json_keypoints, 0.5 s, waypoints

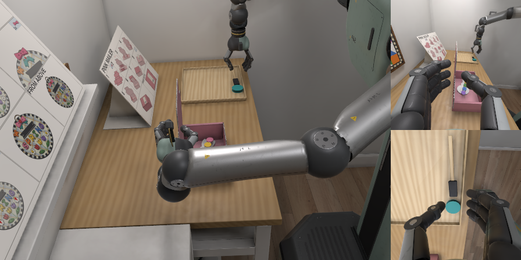R 428 -522 93, 0 0 -100, -99 -11 0, 41, tips 0 -30 145, 23 29 147, 0 29 147, -23 29 147. L 660 163 269, 3 -99 -11, -100 -3 0, 20, tips 0 20 145, 23 -18 146, 0 -18 146, -23 -17 146. Base. Camera 573 989 890, 3 -80 -60, -100 0 -6
{"right": {"points": [428.0, -521.5, 213.1, 458.1, -518.5, 93.0, 397.0, -524.9, 93.3], "thumb": [0.0, -30.3, 145.1], "index": [23.0, 28.8, 146.7], "middle": [0.0, 28.8, 146.8], "ring": [-23.0, 28.9, 146.7]}, "left": {"points": [656.6, 281.8, 282.5, 639.7, 162.1, 269.3, 679.7, 163.1, 269.3], "thumb": [0.0, 19.8, 145.0], "index": [23.0, -18.3, 146.4], "middle": [0.0, -17.9, 146.4], "ring": [-23.0, -17.4, 146.5]}, "base": [0.0, 0.0, 0.000]}

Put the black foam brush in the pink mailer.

{"right": {"points": [451.0, -527.9, 177.9, 480.9, -526.8, 57.7, 419.3, -529.2, 58.2], "thumb": [0.0, -31.1, 145.4], "index": [23.0, 28.7, 146.6], "middle": [0.0, 29.3, 146.7], "ring": [-23.0, 29.0, 146.7]}, "left": {"points": [656.8, 281.9, 282.2, 639.7, 162.1, 269.2, 680.0, 163.2, 269.2], "thumb": [0.0, 20.0, 144.9], "index": [23.0, -18.5, 146.8], "middle": [0.0, -18.2, 146.5], "ring": [-23.0, -17.7, 146.6]}}
